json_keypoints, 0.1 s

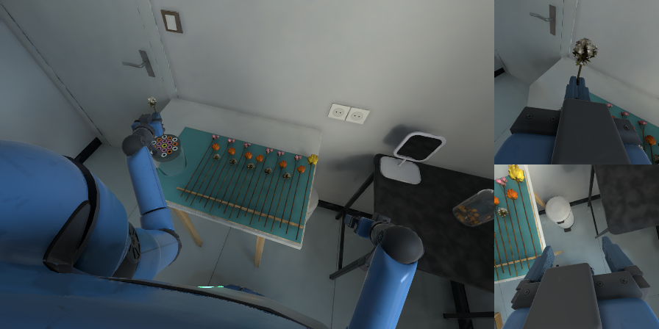R 459 -220 179, 53 0 -85, 0 -100 0, 94. L 574 604 250, 87 39 -30, 42 -91 3, 4. Base. Head 22 54. Camera 98 27 834, 55 22 -81, 37 -93 0
{"right": {"points": [395.0, -219.4, 280.9, 459.1, -162.9, 179.1, 458.6, -276.9, 179.4]}, "left": {"points": [470.0, 556.6, 286.2, 579.4, 592.8, 250.4, 569.4, 614.3, 249.7]}, "base": [0.0, 0.0, 0.000], "head": [0.383, 0.943]}

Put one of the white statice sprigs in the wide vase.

{"right": {"points": [395.1, -219.4, 280.8, 459.2, -162.9, 179.1, 458.7, -276.9, 179.4]}, "left": {"points": [465.0, 553.4, 260.9, 573.6, 591.2, 225.1, 565.1, 609.7, 224.4]}, "base": [-0.2, 0.0, 0.000]}
